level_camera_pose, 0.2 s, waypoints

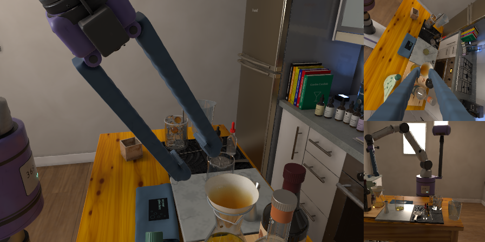R 19 248 416, 40 83 40, 79 -53 31, 40. Camera 1530, 0 40 91, 100 0 0
R505562354540583540579447531040

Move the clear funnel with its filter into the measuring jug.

R507572354537586534575450544040
